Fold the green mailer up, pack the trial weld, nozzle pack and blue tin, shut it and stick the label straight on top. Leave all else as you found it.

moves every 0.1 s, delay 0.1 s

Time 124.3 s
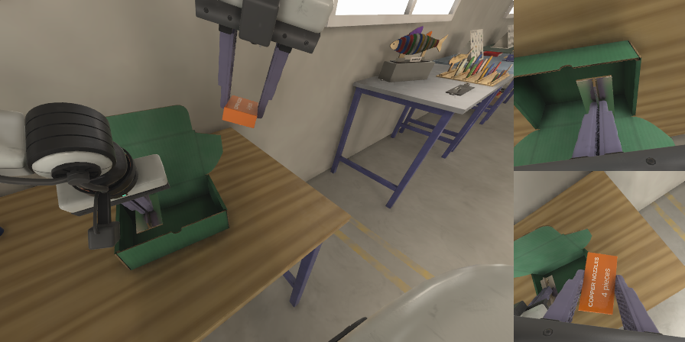C539 R490529332480589540596525493049e576489308 L437582324477587543411499454002e399499248

L508504508
hold
hold
hold
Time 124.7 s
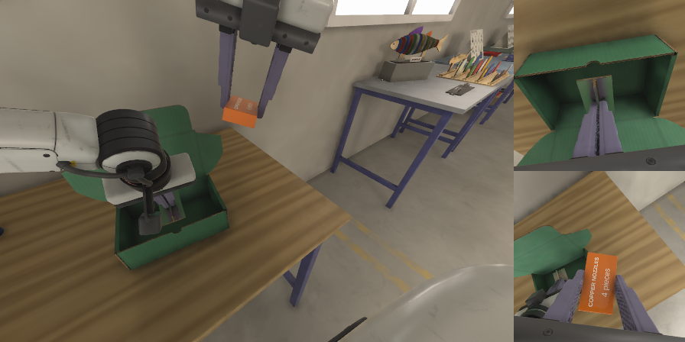C539 R490529332479589540596525493049e577489308 L444585329477587544411500454002e405501254

hold
L495515507
L492531514500499500500
L494540511
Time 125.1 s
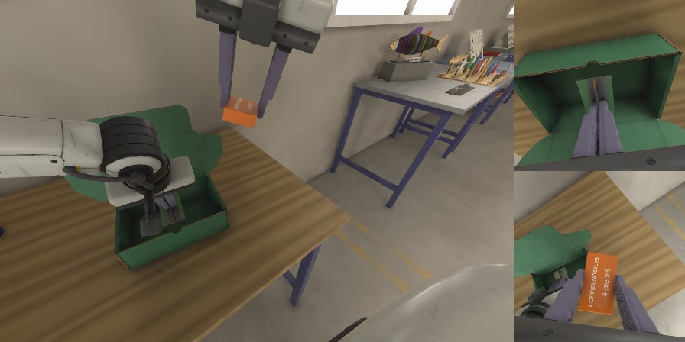C539 R490529332479589540596525493049e576489308 L442590331477587544411500454002e404503255

L499539504
L500532499e503515508
L500524499501500500512e503511506
L501513500e502505503
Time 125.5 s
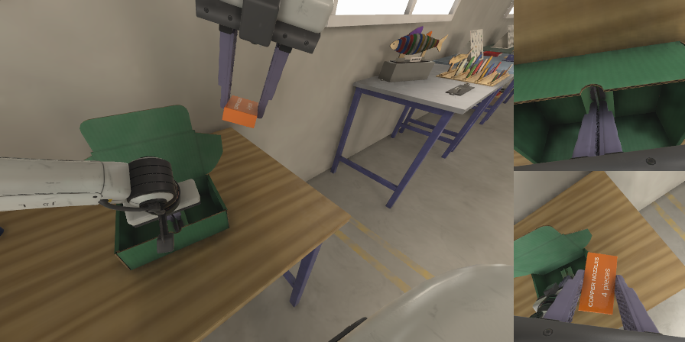C539 R490529332479589540596525493049e576489308 L441605333477587544411500454002e406512260

L500504500e501501501
hold
hold
hold
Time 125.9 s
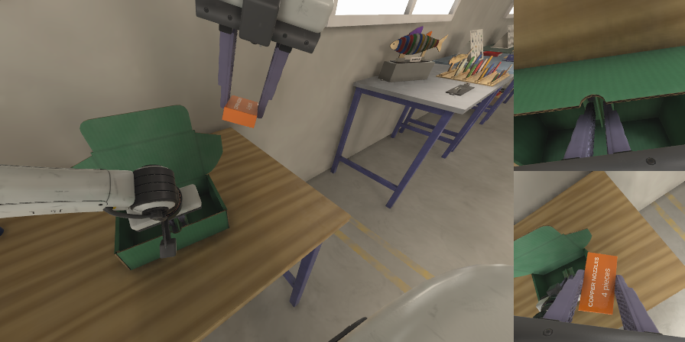C539 R490529332479589540596525493049e576489308 L441607333477586545411500453014e406513261

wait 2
L500478500
L500456500
L500448499499502501500
L499452497497504502500
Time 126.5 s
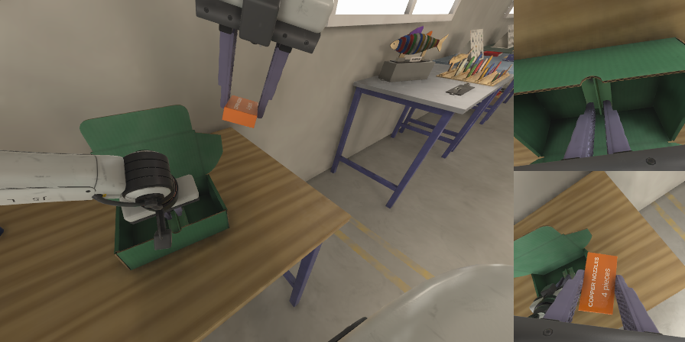C539 R490529332479589540596525493049e576489308 L441598333477586545411500454014e405508258

L493461487492512504500
R498503500500499500500 L485473475488522506500
R486521501502494498500 L479485466487526506500
R474541503504489495500 L477495461486526506500
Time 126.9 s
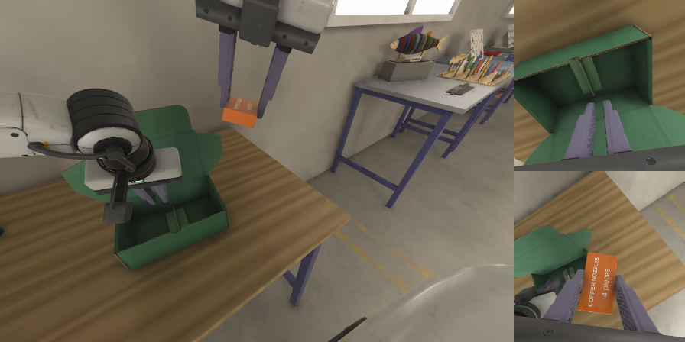C539 R490529332479589540596526493049e576489308 L438581327480589540404491472014e400500250

R468550504505486494500 L476500460486527506500e474499470
R466549504505486495500 L475500460487528505500e475501468
R465548504505486495500 L476499459488528504500
R464548504505486494500e465510512 L475499459488528504500
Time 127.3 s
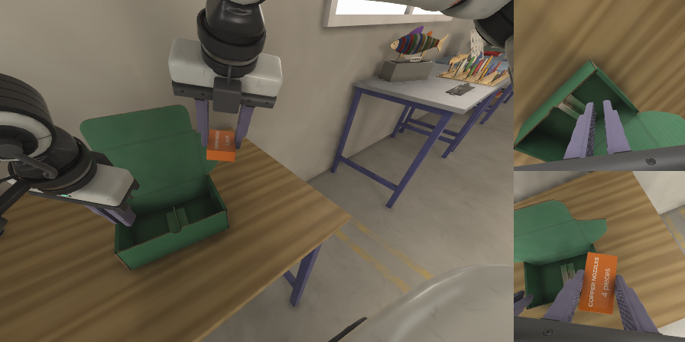C539 R477549333479588542598517513049e566493314 L428579310486595529403481515014e387500236

R465549504505486494500e464511510 L475497460488528503500
R468549504505486495500e465515510 L478495462489526502500
R474552503505486495500e469519510 L487496477493517501500
R481551503505487495500e474520508 L495499493
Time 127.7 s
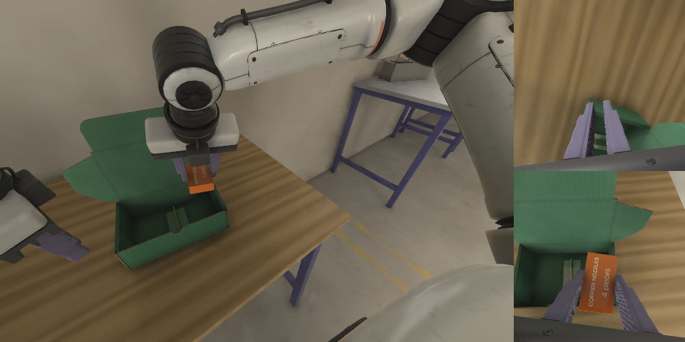C539 R464568335478588543594507532049e550498319 L418577295491598519417482552014e378503221

R490532502503492497500
R497510501501497499500 L500500500
hold
hold
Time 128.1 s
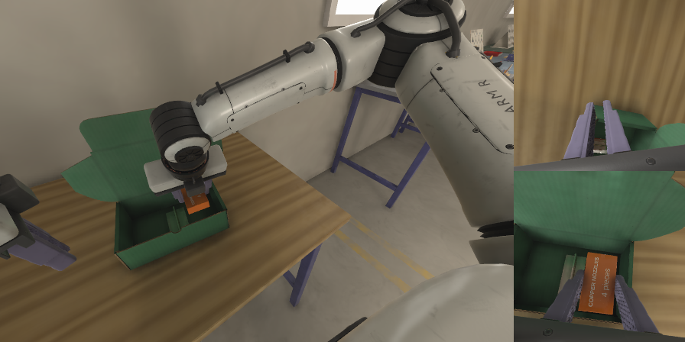C539 R457585336477587545589500546049e542504321 L416577291492598516423484561014e377504219

R496516508
R492532514
R494539510
R498538503e491518505
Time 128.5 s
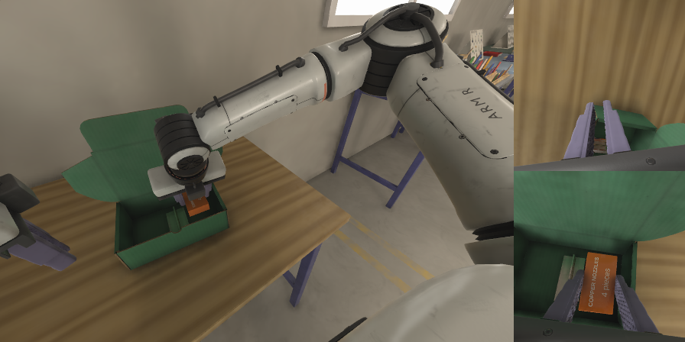C539 R455592339478587544589499546049e540508323 L416577291492598516422484561014e377504220

R500532500e492514503
R500524500500500501510e494512502
R500513500
hold
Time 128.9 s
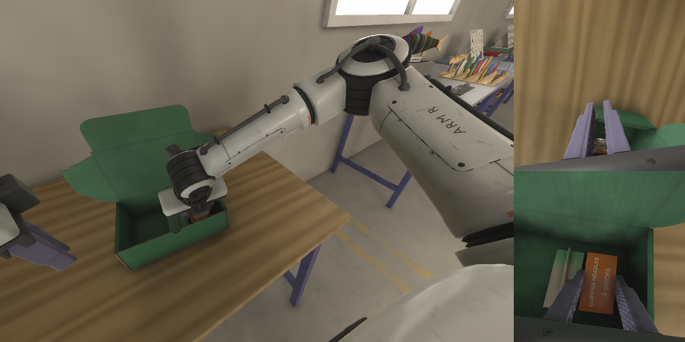C539 R454606340477586545589500546049e536515325 L416577291492598516422484561014e377504220

R500500500
hold
hold
R500480500 L476506508499510507512
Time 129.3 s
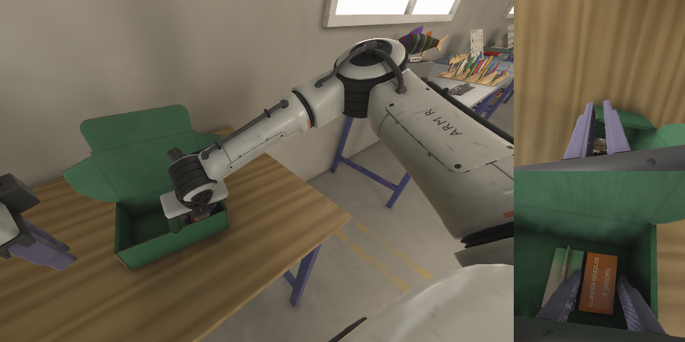C539 R455607340477586545589500546059e536516325 L416577291492598516422484561014e377504220

R500459500 L451512516499519514524
R500451500 L443514519499522516500
R500456500e508477493 L443513519498523516524
R500473500 L442511519497523517500
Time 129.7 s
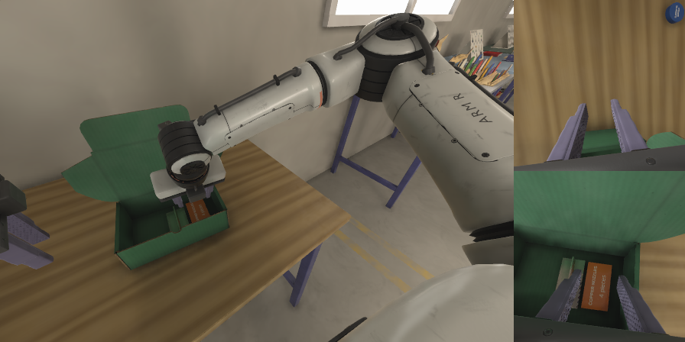C539 R455590340476586545589500546059e540509324 L396581298478596518446472579049e375507220

R500491500 L441510519496522518513e499505503
L442510519495521518500e500504504
L442509520494521518511e500506507
L442509519493521518500e501507509
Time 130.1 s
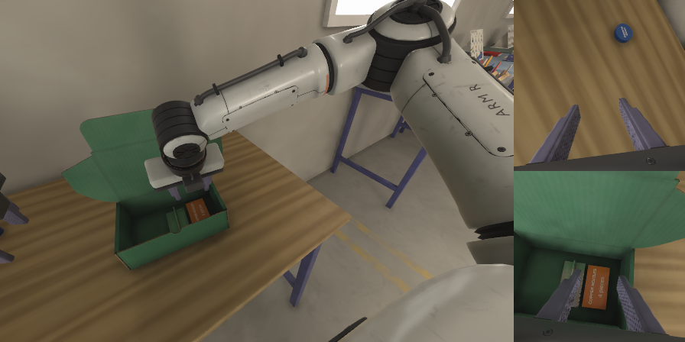C539 R455586340477586544589500546059e541506322 L374586305463590522478469592064e375510221

L443510519492520518500
L443511520491520519500e499517512
L444513520490519519500e499520513
L446518519490518519500e501522516
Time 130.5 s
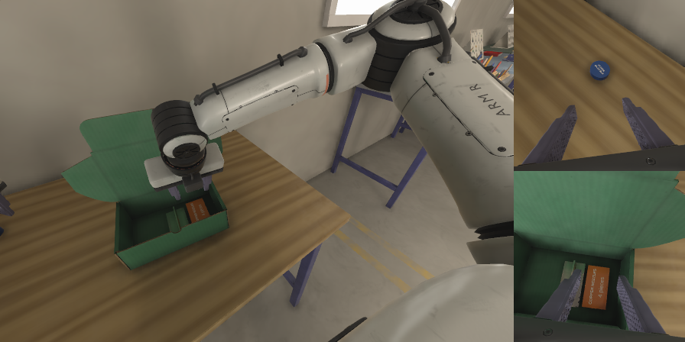C539 R455586340477586545589500546059e541506322 L346591315445580525519483597075e375515226

L452520518490517518500e501527515
L471514511493511511500
hold
L500499501
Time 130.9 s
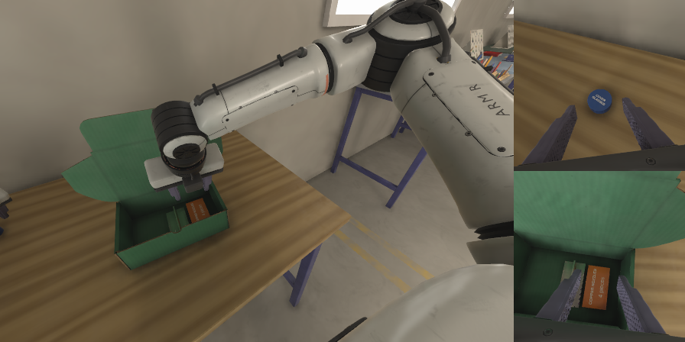C539 R455586340477586545589500546059e541506322 L329597321435571527539500592075e376524232

L500500500
hold
hold
L488512505
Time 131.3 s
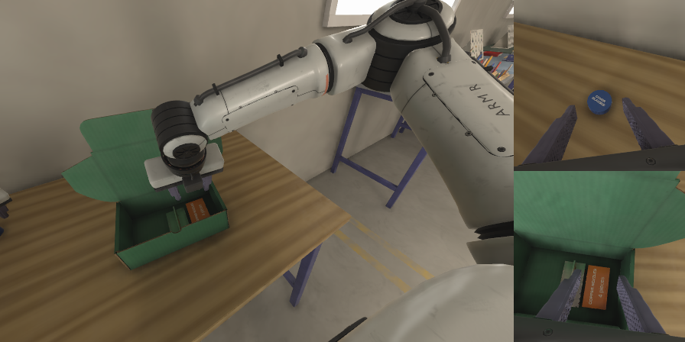C539 R455586340477586545589500546059e541506322 L329597321435571528539500592075e375524232

L476523509500500501495
L476525510
L483518508
L491509504
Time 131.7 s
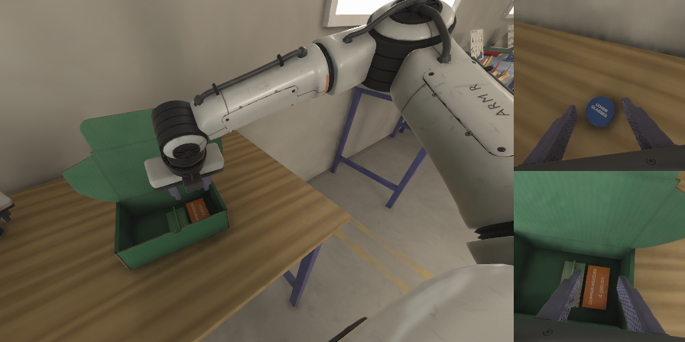C539 R455586340477586545589500546059e541506322 L321606325435571527539501592075e377530236

hold
hold
L500499501500500500469
L500500501
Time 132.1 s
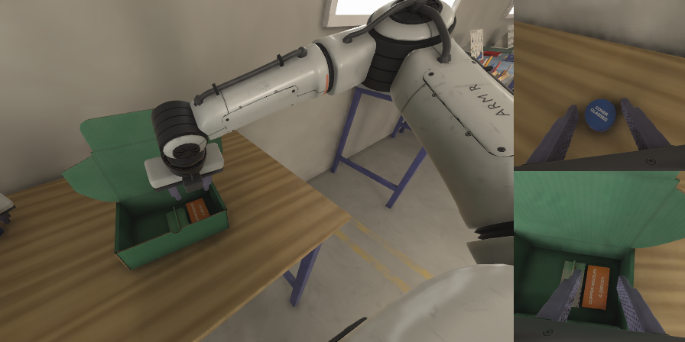C539 R455586340477586545589500546059e541506322 L319607325435570528539500592060e378533238

L500501500
hold
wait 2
R524495494494500496500 L508482495500502499500
R548489488489500493500 L518465488500505498500
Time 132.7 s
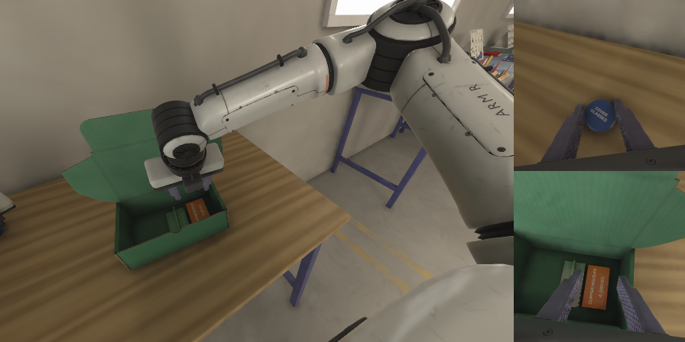C539 R455586340477586545589500546059e541506322 L319607326435570528539500592048e378533238

R557484484487500493500 L531463480499510498500
R557486484486500493500e548496496 L541475473498513498500
R556486485486500492500 L547484471498514498500
R553486485487500492500 L552487473499515498500
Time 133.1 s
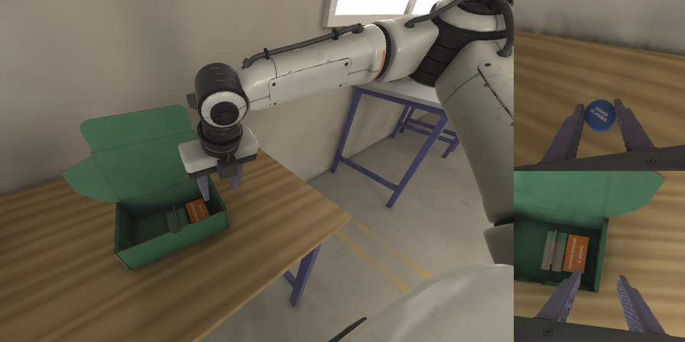C539 R474581335484594530589500546059e561504322 L329595319439572534549500587048e371522222

R533492490491500495500 L555489477499515498500
R512498496 L556490482500515499500
L558490488500515500500e500494482
R500500500 L560490494500515500500
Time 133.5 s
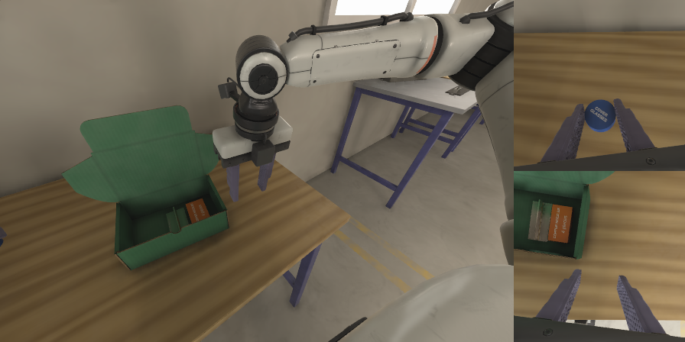C539 R491577329491598515589501546059e572505319 L355589306451573547569500572048e368520205

L560489500501515500500
L560489506502515501500
L560489512502513501500e506488523
L558490517501510501500e509483534
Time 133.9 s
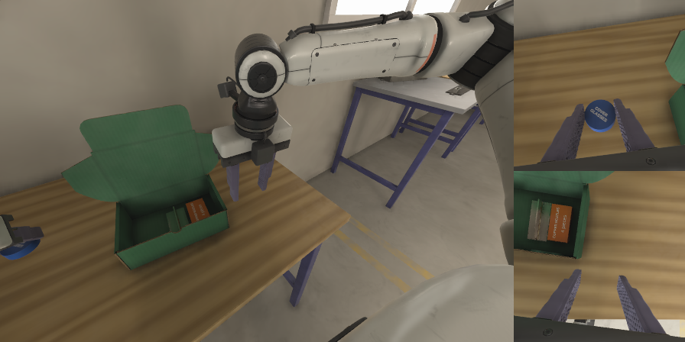C539 R492577329492598515589500546059e572505320 L381584306462572558584500555048e369517204

L555491523501506501500e515483547
L552493527500503500500e521485553
L549495532e526488555
L546498535e530494554
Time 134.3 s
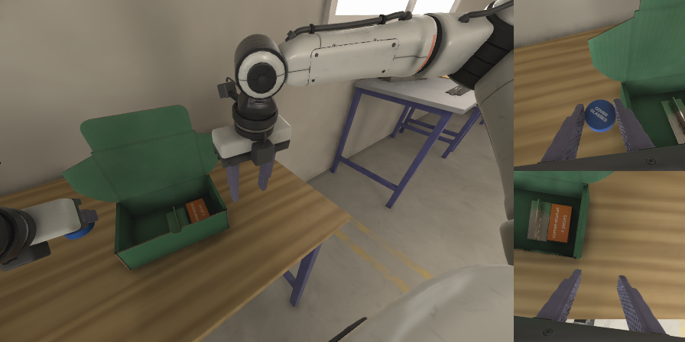C539 R492577329492598515589500546059e572505320 L403581313467570563589501546048e376510224

L541507537e531501550
L534515534
L520511521
hold
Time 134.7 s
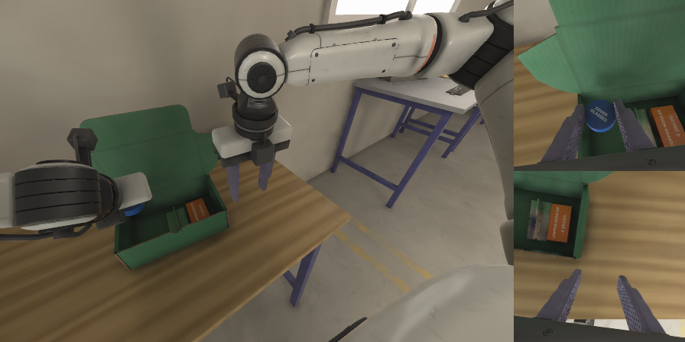C539 R492577329492598515589500546059e572505319 L424583330467571562589501546048e389510246

hold
L498500500
L498503502
L495516508
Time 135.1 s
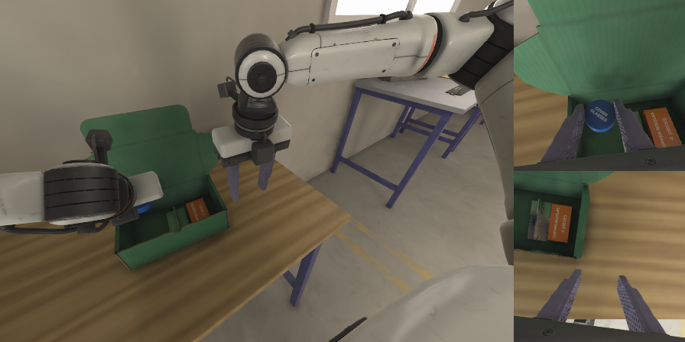C539 R492577329492598515589500546059e572505320 L426584332468571563589500546048e391511247

L492530513
L494538510
L498539503
L501533500
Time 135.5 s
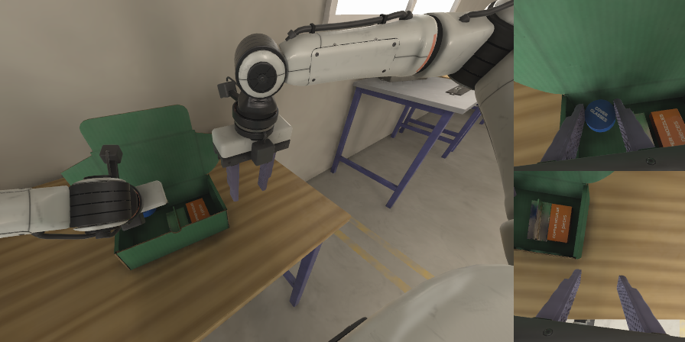C539 R492577329492598515589500546059e572505319 L423595336467571562589501546048e391518251

L500524500500500500511
L500513500
L500505499
hold
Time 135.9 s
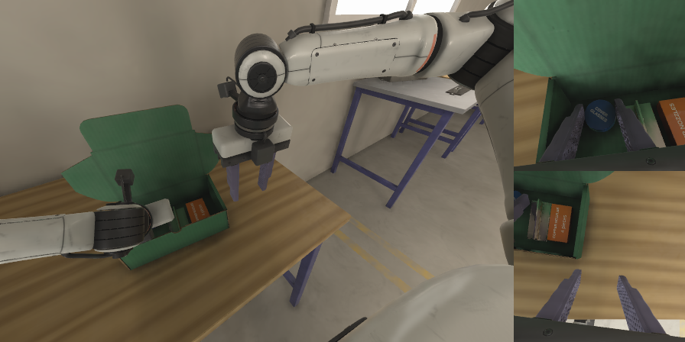C539 R492577329492598515589500546059e572505319 L423606336467571563589500546059e392524253

hold
hold
R485493520499496499512 L500478500
R470486539498493497523e465496506 L500456500
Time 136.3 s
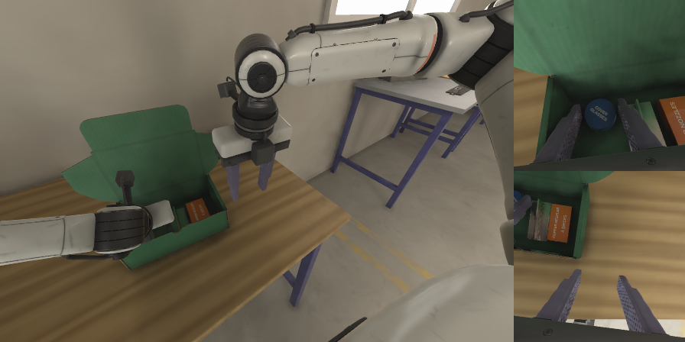C539 R491576330492599515588500547059e572505320 L423606335467571562589501546059e392525253

R464483544497491497500e455496506 L499449500499500499500
R464483544498491497514e453500505 L498452498496501499513
R467486543498492498500e451504503 L490460493487503497500
R470489542498492498500e451507500 L482469488479505494524
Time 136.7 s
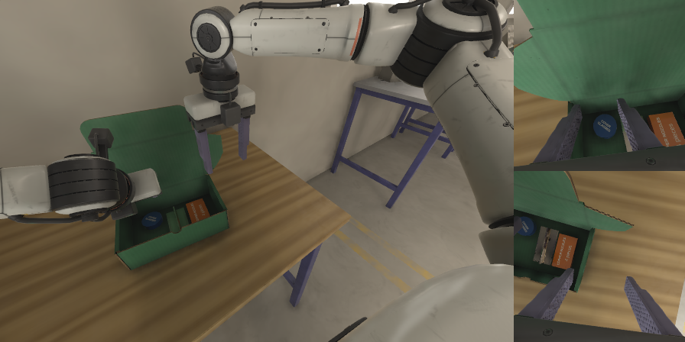C539 R476569350495599509582499558083e554504322 L422584335469574559590502545059e390513248

R479493530500494499500 L476473483475506491500
R491498513 L472475479473507490525
L473478482475508490500
L475481491477507490500
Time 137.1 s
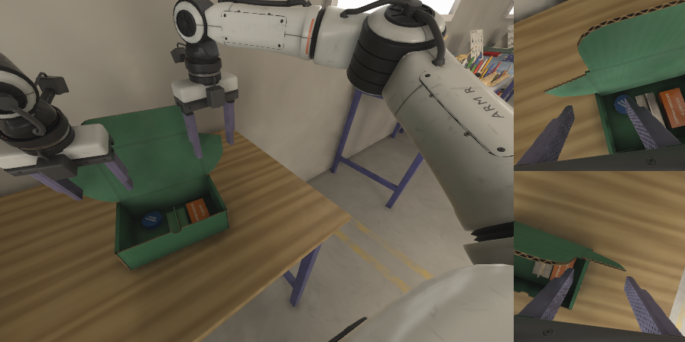C539 R469567360496600508577498563083e539507323 L411572327484594529594505534084e387506241

R500500501500500500500 L478486496480506491500
L488492498489504495500
hold
L499499500500500501500
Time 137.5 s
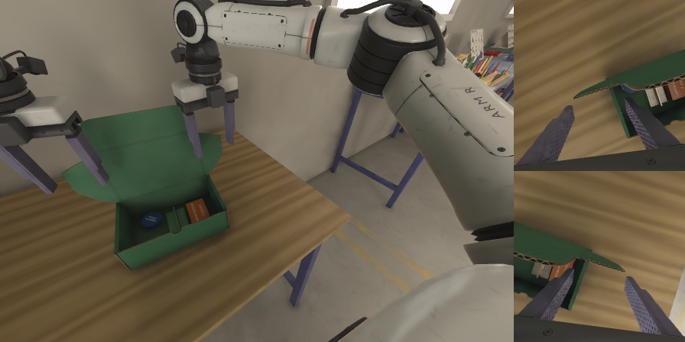C539 R469567360496600508577498563083e539507322 L404567325497600508596501526084e391508247

hold
hold
R492500507501498501500 L498501512501502501500
R486501512503496501500 L497501521502503502500
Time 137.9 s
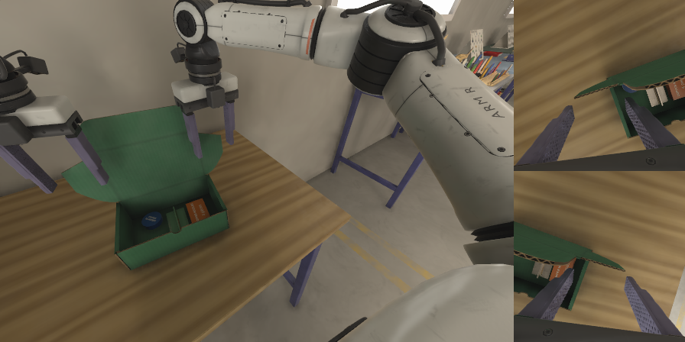C539 R469567360496600508577498563083e539507323 L404567326496600508597502526084e392508247

R486502508 L501502518502502501500
R489501499 L506501510
R494499496 L505500503
R497499496 L505499500
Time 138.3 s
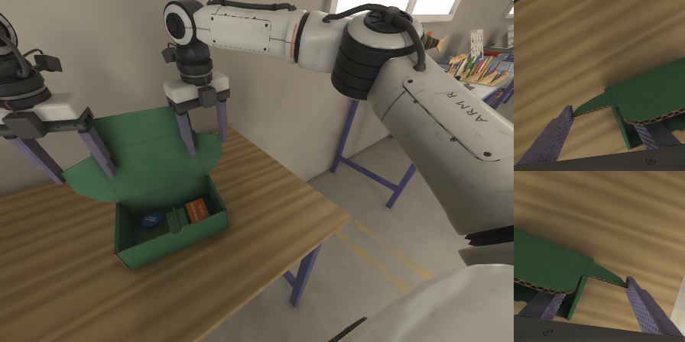C539 R464568363496599510575497565084e534508322 L404568332495599510597503524085e396509252

R499499492500501501500 L507499497501499500500
R500499488500503501500 L511500493501497499500
R498499484499506502500 L515500492501494499500
R496499481499508502481 L518500492501492498481
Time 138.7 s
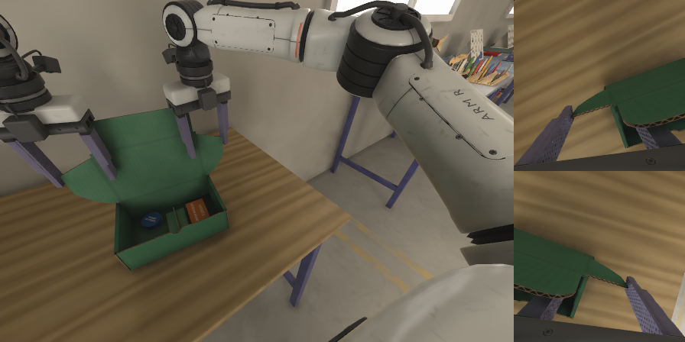C539 R465568360496599511578496562085e535508322 L406568330494599510596503528085e395509250

R495500480500508503500e508492498 L519500493502492498500
R496501481501507503460 L518501493503493499460
R497502484501507503460 L514502494504493500460
R497501487501507503460 L513502495503493499460
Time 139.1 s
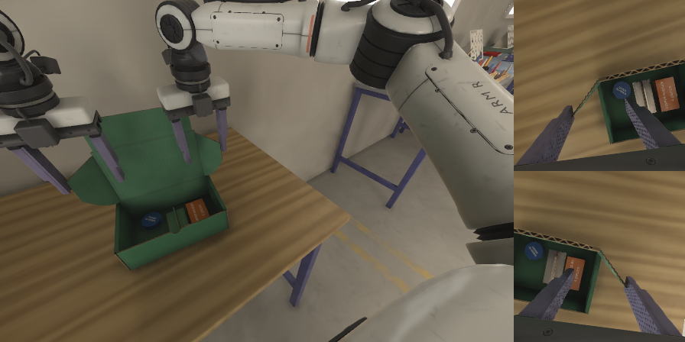C539 R464567353494599513586498552071e539504322 L412567326492599513592502540074e393507248

R498501492501506502460 L508501497502494499460
R499501496500504502460 L504501498501495499460
R499501498499503501478 L502501499500497499476
R499500500499503500500 L501500501500498499500
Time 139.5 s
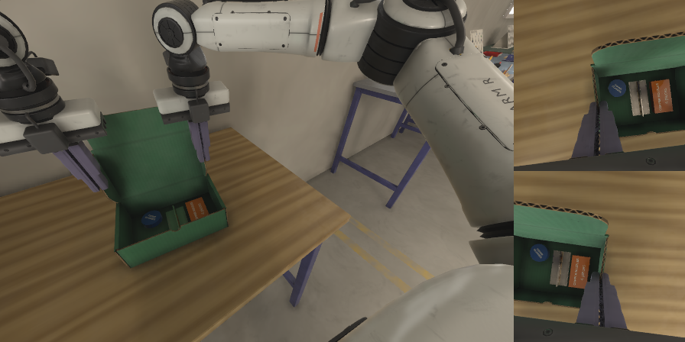C539 R463568350492599515589500545002e541503321 L415568325492599515588500548002e392505246

hold
R501501499501501501500 L501501499501499500500
R504505495507500504500 L503505495507499503500e492494487
R506510491512500507500 L505510490513500507500
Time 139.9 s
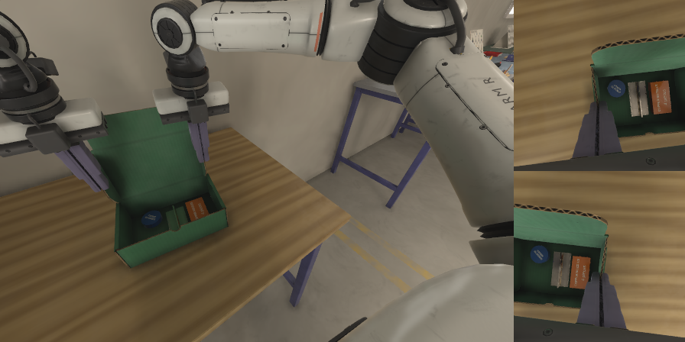C539 R463568349492598517590500543002e541503321 L416568325491598517587500549002e392505245

R507512488514500508500 L506512487515500508500
R507512488514501508500e522492496 L505512488514499507500
R506513489514501508500e516492496 L505513489514499507500
R506514490514500507500 L505514489514500507500
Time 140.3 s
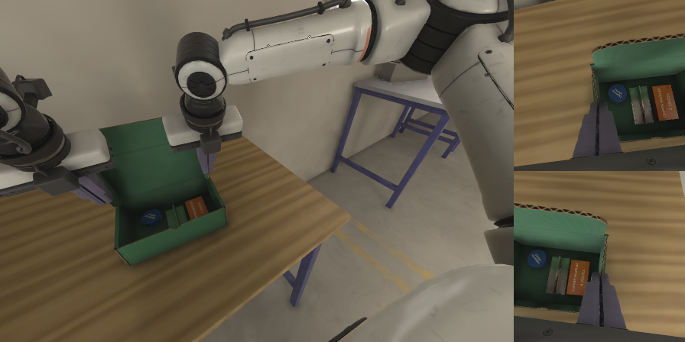C539 R466572345481591537590501543002e553500320 L418572320480591537587499549002e386502236

R506514490514500507500 L505514490514500507500
R506515491514501508500 L505515491514500507500
R505516492514501508500 L504516492514499507500
R504516494514500508500 L503516493515499508500
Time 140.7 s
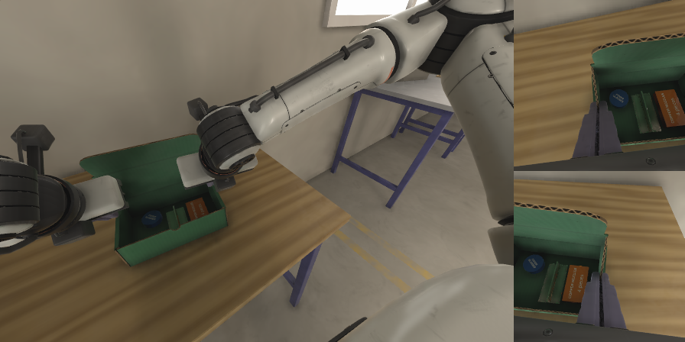C539 R468579340470574559590502544002e556500320 L420579316469575559588498548002e384503233

R503517495514500508500e482513506 L502517494514499508500
R503515495513501508500 L503516495514500507500
R501509496507500505500 L502509497508500503500
L501503499
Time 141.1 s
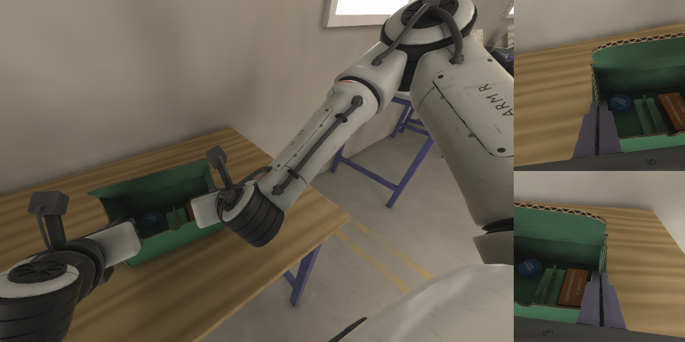C539 R470586338462556574590502544002e548505323 L421586313462556574588498547002e386509241

R500500500499500500500
L500501500500500499500
hold
hold
L500501500500500499528
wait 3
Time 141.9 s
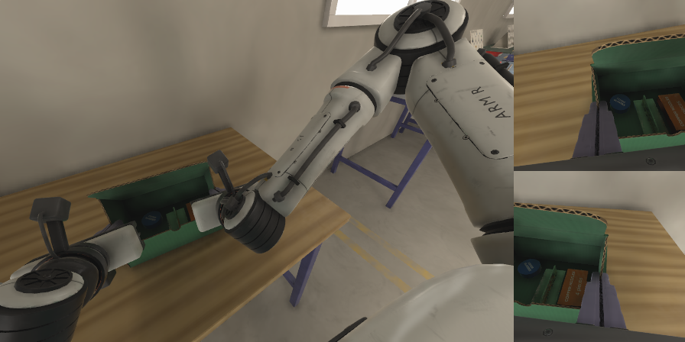C539 R469586338462556574590502544002e547507323 L421586313462556574588497548002e386511242

hold
L500499501500500500500
L501497498e501494499
L505484486497500498500
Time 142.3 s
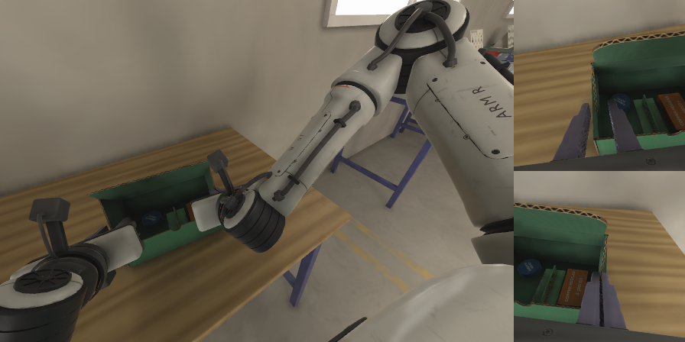C539 R470586338462556574590502544002e547506323 L421586313462556574588497548030e386511242

L505473474494500495500
L486472475494493488500
L465477484496486480503
L464476500497481477500
